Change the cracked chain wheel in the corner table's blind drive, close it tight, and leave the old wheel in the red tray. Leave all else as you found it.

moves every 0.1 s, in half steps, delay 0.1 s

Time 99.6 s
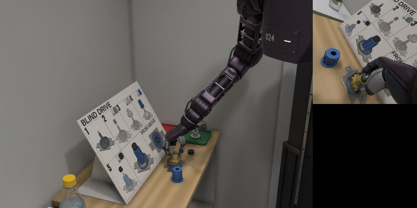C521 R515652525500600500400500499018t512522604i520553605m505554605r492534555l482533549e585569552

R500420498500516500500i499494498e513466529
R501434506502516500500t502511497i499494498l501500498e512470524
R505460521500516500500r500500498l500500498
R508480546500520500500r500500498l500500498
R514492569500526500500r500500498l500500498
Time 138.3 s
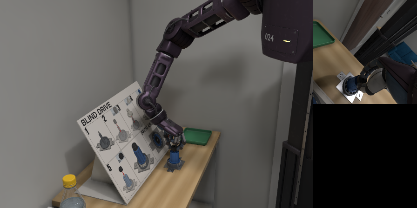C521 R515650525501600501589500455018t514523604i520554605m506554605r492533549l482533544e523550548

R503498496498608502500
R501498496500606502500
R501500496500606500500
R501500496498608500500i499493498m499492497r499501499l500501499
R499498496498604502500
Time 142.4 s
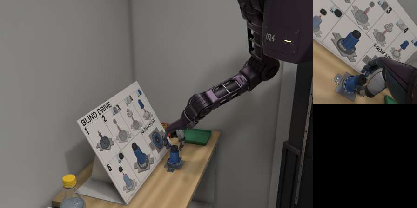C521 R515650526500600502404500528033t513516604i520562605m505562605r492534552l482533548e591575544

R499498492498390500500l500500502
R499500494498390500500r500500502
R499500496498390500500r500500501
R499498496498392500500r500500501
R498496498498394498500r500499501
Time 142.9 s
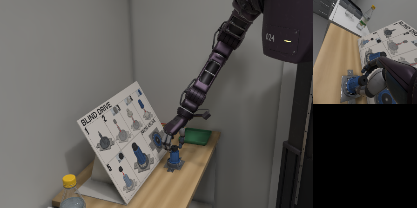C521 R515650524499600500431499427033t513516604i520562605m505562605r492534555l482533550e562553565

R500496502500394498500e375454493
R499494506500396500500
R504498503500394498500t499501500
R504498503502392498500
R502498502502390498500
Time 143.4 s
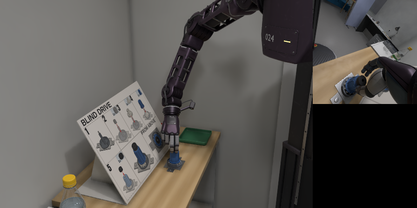C521 R515650525498600499512499401033t513516604i520562605m505562605r492534556l482533550e539548560

R500498500502390498500
R500498498502392498500
R500498500502390498500
R500498500502390498500
R500498498502392500500e458510458
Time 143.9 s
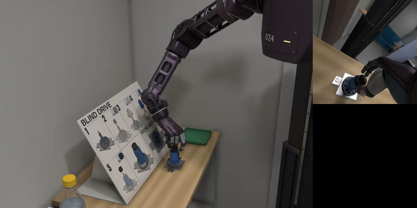C521 R515650525499600499590500456033t512517604i520562605m505562605r492534556l482533550e528553550

R500498498502388500500
R498498498502390500500e464500463
R498500498502390500500e458492462
R498498498502390500500e456484462
R500498498502390500500e461484465
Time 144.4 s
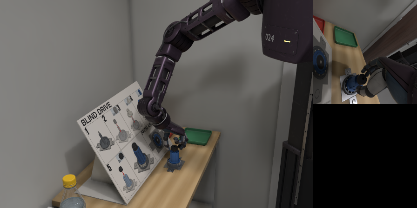C521 R514650525500600499579501561033t512517604i520562605m505562605r492534556l482533550e518552540

R500498500502390500500
R502498500502390500500
R502498498502392500500
R502498498502392500500
R500498498502394500500e496498497
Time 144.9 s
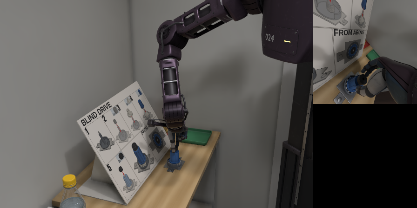C521 R515650525501600500500500600033t512517604i520562605m505562605r492534556l482533550e515551537

R501500496500406500500
R501500496500426500500
R502498498500454502500
hold
R500500500
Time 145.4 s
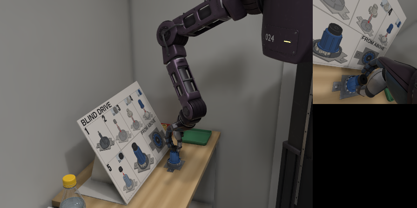C521 R515649525500600500446500584033t512517604i520562605m505562605r492534556l482533550e515550538

hold
hold
Rt500503500i499497500m500496500
R502498498502502500500t500505500i499495500m500495500
R502498498502504500500m500495500
Rt500504500i500495500m500495500
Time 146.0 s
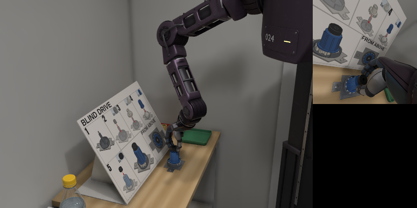C521 R515649525500600501447500585026t512520604i520559605m505558605r492534556l482533550e515550537

R500500498500502500500t500504500i500496500m500495500
R500500498500508500500t500504500i500495500m501500500
R500498498500530500500i500499500m500498499
R502500498500554500500t501510497i500496498m500494497r500500498l500500499
R502500498500580500500t502515495i499494497m499491496l501500498
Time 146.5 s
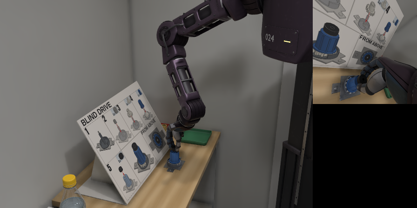C521 R515649525500600500461500592021t512522605i520556606m505557606r492533556l482533550e515551537

R502500498500598500500i499494498r500500497
R500498498500608500500t502515495i499492498m500490497l501500498
R502498500500606500500t502516495i499491498r500500498l501500498e494492497
R502498498498608500500r500500498l500500498
R502498498498608500500r500500498l500500498
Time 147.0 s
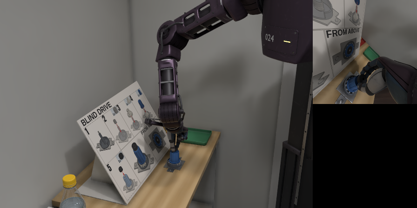C521 R515650525500600500559500581018t512524604i521554605m505555605r492533552l483533546e515550537

R502498498498608498500t503517495i498492498r500500498l500500498
R502498498500606498500
R503500496500606500500r500500498l500501498
R503500496500606500500
R502498498498606500500
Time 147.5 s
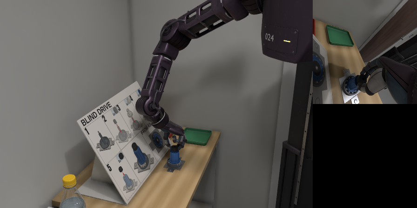C521 R515650525500600500600500494018t514523604i520555605m505554605r492533549l482534544e520551544

R502498498498608500500r500501499l500501499
R503500496500606500500
R503500496500608502500
R503498496500608502500
R503498496498606500500r500501499l500501500
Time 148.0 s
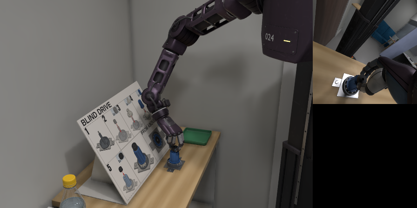C521 R515650525500600500556500417018t514523604i520554605m505554605r492534548l482535543e530548555

R501500494498606500500
R501500494498606502500
R501498494500590502500
R501500496500574500500t501519494m500493497r499501499
R501500494498568500500
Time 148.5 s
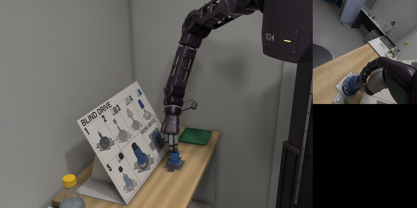C521 R515650525500600500468500405018t514523604i520554605m505554605r492535547l482535543e543546563

R501500492498564502500
R501500494500564502500
R501500494500566500500
R499500494500576500500
R499500494500590502500e658594432
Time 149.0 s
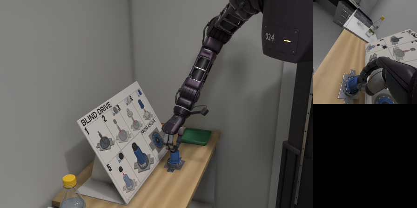C521 R515650525501600500419500441018t511523604i520553605m506554605r491536547l482536543e571557563

R498498498502602502500
R498500498502608502500
R501500496502610500500e585598326
R501502496502610500500e531572355
R499502496502610500500t502516495i498490497m499490496e492552395
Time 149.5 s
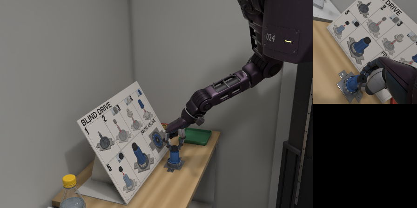C521 R515650525501600499409501542018t513525604i521556605m506556605r491536547l482536543e598582528

R499500496502608500500e462540428
R497500495502598500500e453536431
R498500498502582500500
R499500496502556500500e469522430
Ri499492498m500493498
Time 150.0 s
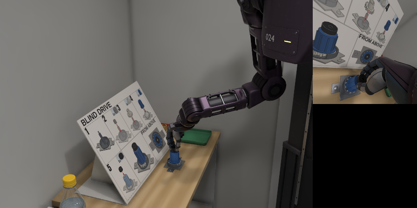C521 R515650525500600500465500594018t514523605i520554605m505554605r491536547l482536543e589591509

hold
R500500498500500498500
hold
hold
R500500498500498502500t500509498i499496499m500496499
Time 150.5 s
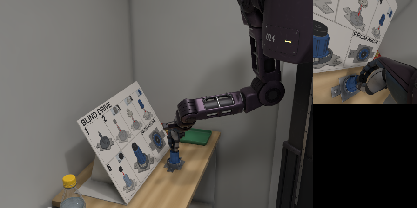C521 R515650525501600500470500596018t514524604i521555605m506555605r491536547l482536543e588591507

R500500498500496502500t500499500i500500501m500499500
Rt500498500i500502500m500502500
R500500498500494500500t500496500i500504500m500504500
R500500498500472500500t500494500i500507499m500508499r500500501l500500501
R498500498500444500500t499494500r500498505l501498504e529478566
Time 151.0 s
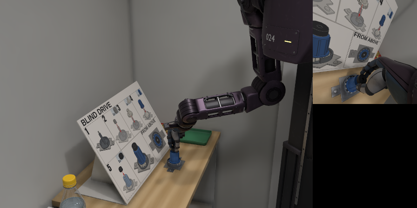C521 R515650525500600500465500594025t514520605i521558606m506558606r491536547l482536543e591590510

R498498500502418502500t499497500i499504500m500504500r500499504l500499503e526458620
R500500500500400502500i499501500r501498504l501498504
R502500498498394500500m500499500r500500504l500500502e495428647
R501498496498392500500
R499498496500390500500l500500501
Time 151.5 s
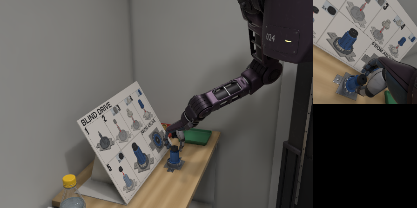C521 R515650525500600501407499537034t513516605i520562605m506563605r492534553l482534548e591575545

R497498495498390500500r500500502l500500501
R497500495498390500500l500500501
R499500496498392500500l500500501
R498498498500394500500
R498496500500396500500
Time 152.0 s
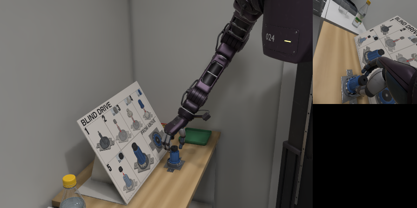C521 R515650524499600500419499442034t513516605i520562605m506562605r492534555l482534549e562553565

R498496502500396500500e378456491
R497496504500394498500
R501496504501394496500
R501496504502392498500
R500498500502390498500
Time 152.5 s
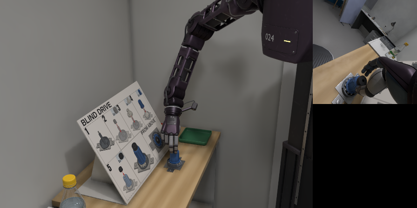C521 R515650525499600499502499400034t513516605i520562605m506562605r492534556l482534549e538548560

R498500498502390498500
R498500498502392500500
R498498498502392500500
R498498498502390500500
R496498497502390500500
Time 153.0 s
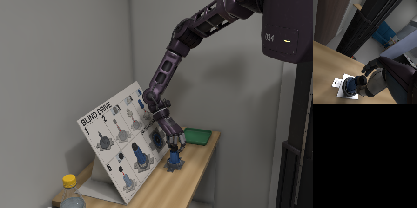C521 R515650525500600499590500457034t513516605i520562605m506562605r492534556l482534549e527553550

R496500497502390500500
R496500497502392500500e468504464
R499498496502390500500e460492463
R499498496502390500500e457484464
R496498497502390500500e459482465
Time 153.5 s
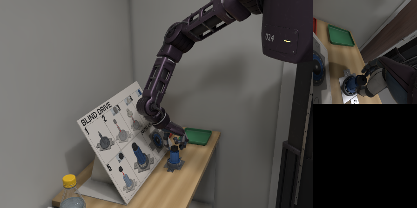C521 R515650525500600500590500544034t513516605i520562605m506562605r492534556l482534549e518552540

R498498498502392500500
R499498496500392500500
R501500496500390500500e490496488
R500500498500392502500
R501498496500392502500
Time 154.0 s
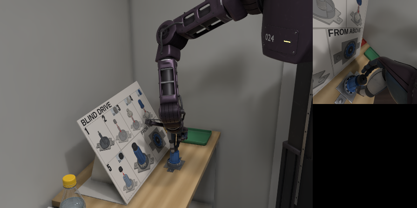C521 R515650525500600500499500600034t513516605i520562605m506562605r492534556l482534549e514551536

R503498496500408502500
R500498498500426502500
R500500498500454500500
hold
hold
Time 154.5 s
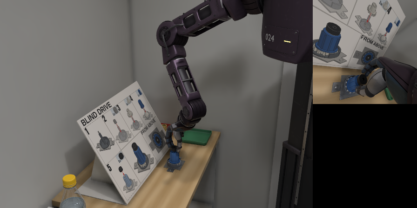C521 R515650525500600500446500584034t513516605i520562605m506562605r492534556l482534549e514550537

hold
hold
R500498500t500504500i500497500m500497500l501499501
R500498500502502502500t500506500i500495500m500495500
R500498500502504502500
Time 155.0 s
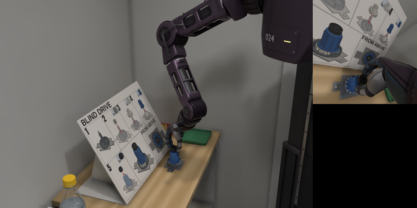C521 R515650525500600500446500584028t513519605i520560605m506560605r492534556l482533550e514550537

Rt500505500i500495500m500495500
R500500498500502500500t500505500i500495500m500495500
R500500498500508500500t500500499i500495500m500495500
R500500498500530500500t500502500i500499500m500499500
R500500498500554500500t501509498i499497499m499497498r500500499l500500499
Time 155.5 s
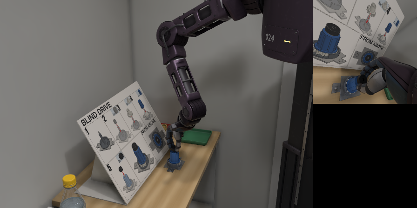C521 R514650525499600501461499592022t512521605i520555606m506556606r492534556l482533550e514551537

R502500498500580500500t502517496i499495498m499494497r500500497l500500498
R502500498500598500500t502520494i499493498m499491496
R502498498500606498500i499492498l501500498
R502498498500608498500m500490496r500500498l501500498
R502498498500606500500i499491497r500500498
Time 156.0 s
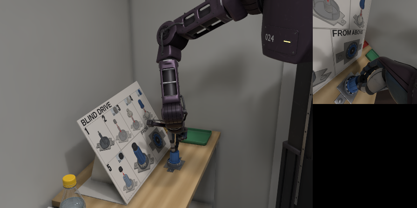C521 R514650525500600501541499591019t513524604i520554605m505556605r492534553l483533547e515552537

R502498498498608500500r500500498l500500498
R504498499498606500500
R503498496500608500500r500500498l500500498
R503498496500608500500
R503498496498608500500
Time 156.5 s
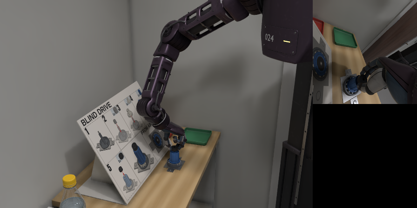C521 R515650525501600501600499503019t513524605i521554605m506555605r492533550l482533545e519552542

R503498496498608500500r500501498l500501499
R503498496500606500500e528490535
R503498496500606500500
R501500496498606500500
R501498496498606502500
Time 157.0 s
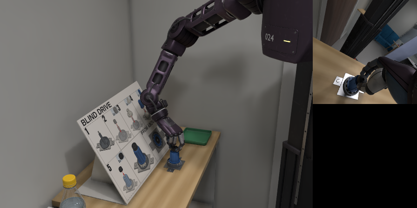C521 R515650525501600500556499417019t513523605i521554605m505555605r492534548l482534544e528550552

R501498496500606502500
R501498496498608500500
R499498496498604500500
R499500496500592500500
R499498496500578502500
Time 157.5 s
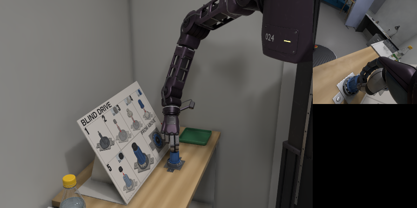C521 R515650525500600499475500403019t513523605i521553605m505555605r492534548l482534544e540546562

R499500496500570502500
R499500496500568500500
R499500496498566500500
R499500496498566502500
R497498495500576502500t503519494i498494498r500501499l500501499
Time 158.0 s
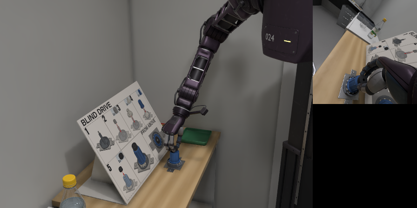C521 R515650525500600499418500442018t512523605i520553605m505555605r492534548l482534544e564554565

R496498497502592502500
R498498500502604502500
R498500500502610502500e628612333
R498500498502610500500e575594324
R500502498502610500500e527570352
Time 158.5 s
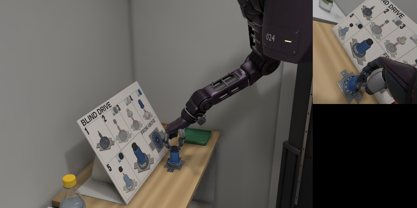C521 R515650525500600499406501535019t514524604i520556605m505556605r492535547l482535543e598580533

R498502498502610500500i499490497r499501500e488550394
R498500498502608500500e462538425
R498500498502598500500e453534429
R498500498502582500500
R500500498502552500500
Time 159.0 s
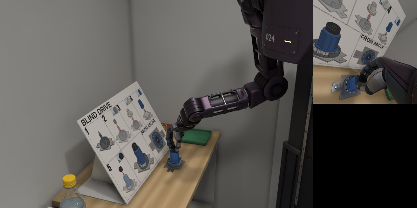C521 R515650525499600500461500592018t515523605i521554605m505554605r491536547l482535543e591590510

R501498496502522500500t499519494i498492498m500492498
R500498498
hold
Rt500517495
R500500498t500509498i499496499m500496498
R500500498500498498500t500499500i500501500m500501500
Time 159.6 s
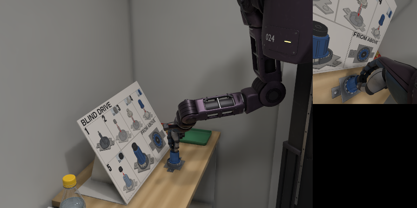C521 R515650525499600501470499596019t514523605i520554605m506555605r491536547l482535543e589591506

R500500498500496498500t500498500i500503500m500502500
R500500498498494500500t500496500i500504500m500504500
R500500498498480500500t499494500i500507500m500507500r500500501l500500501
R498498498500456500500i500505500r501497503l500499503
R498498498500428500500t499497500m500503500r500498505l501498504e528468606
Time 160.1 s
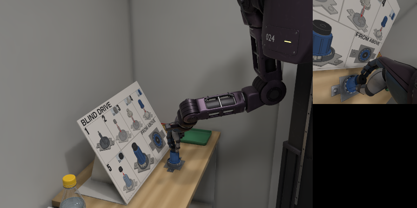C521 R515650525501600500455500589032t513517605i520561605m506562606r491535548l481535544e591590511

R498498500500408502500r500499503l501499504e522448644
R502500500500396500500r500500502l500500503
R501500496498394500500r500500502l500500502e484424641
R499500494498394500500t500501500
R499500496498392500500r500500502l500500501
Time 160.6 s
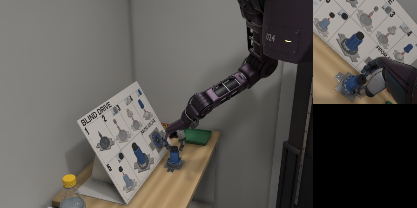C521 R515650525500600501402500518034t513516605i520562605m506562606r492534553l482533548e590573547

R499498496498394500500r500500502l500500501
R499498496498394500500
R499500496498394500500
R499498496498394500500r500500501
R498496500500396500500l501500501
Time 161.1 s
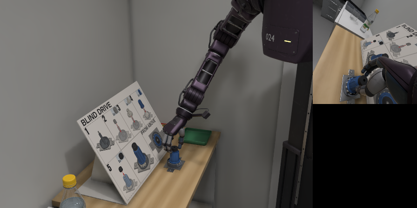C521 R515650524499600500437499422033t513517605i520562605m506562606r492534555l482533549e559552565

R499496504500398500500e389464485
R499496506500398498500
R501496504502396498500
R502498502502394498500
R502500498502392498500
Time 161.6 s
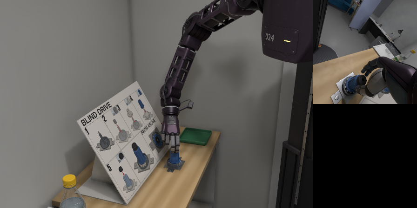C521 R515650525499600499518499402033t513517605i520562605m506562606r492534556l482533550e537548559

R498500498502392498500
R498498498502392498500
R498498498502394498500
R498498498502394500500
R498498498502394500500
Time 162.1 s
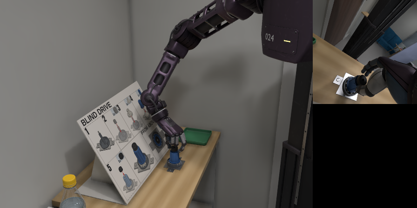C521 R515650525500600499591500460033t513517605i520562605m506562606r492534556l482533550e527553549

R498498498502392500500
R498500498502394500500
R499500496502394500500e465492468
R499498496502394500500e455484464
R496498497502394500500e461482467
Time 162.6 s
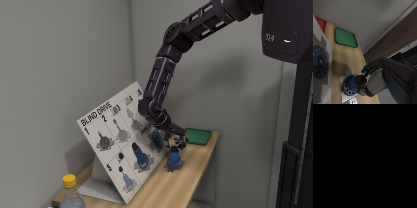C521 R515650525500600500584500554033t513517605i520562605m506562606r492534556l482533550e518552540

R498498498500394500500e469486470
R500498498500394500500
R500498498502404500500
R503500496502420500500
R503500496500446500500
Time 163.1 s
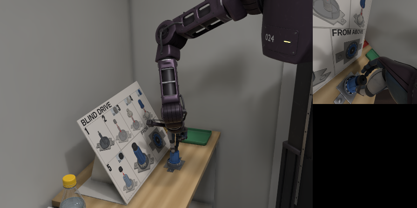C521 R515650525501600500509500600033t513517605i520562605m506562606r492534556l482533550e514551536

R500498498500476502500
hold
R500500498500500500500
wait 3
R502498498500502500500t500506500i500495500m500494500
hold
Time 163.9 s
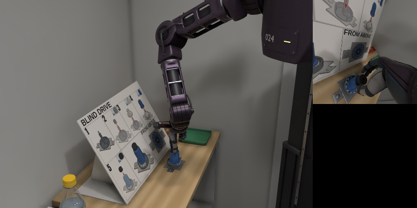C521 R515650525501600500498500600033t513517605i520562605m506562606r492534556l482533550e514551536

R500500498500502502500t500506500i500495500m500494500
R500500498500504502500t500505500i500495500m500494500
Rt500500499i500495500m500499500
R502498498500502500500t500504499i499498500m500497499
R502500498500502500500t501514496i499495498m499493497r500500498l500500498
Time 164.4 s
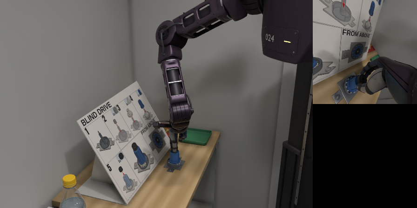C521 R515650525500600500501500600022t513522605i521556606m506556606r492534556l482533550e514551536

R501500496500508500500t502519494i498493497m499491496
R501498496500530500500r500500497
R502498498500554500500t502517495i499492498m500491496l500500498
R502498500502580500500t502516495r500500498
R502498500500598500500t501516495r500500498l501500498e503498507
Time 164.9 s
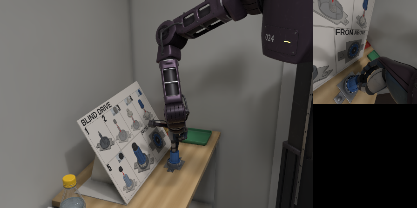C521 R515650525500600500538500592019t513524604i520555605m505555605r492534553l482533547e514551536

R502498498500606500500t501517495m500491497r500500498l501501498
R502498498500608500500t502520493i498490497m499490496r500500498
R502498498498608500500t502522492m499488495r500500498l500500498
R502498498498604500500t502523491i498489496r500500498l500500498
R502498498500606500500r500501498
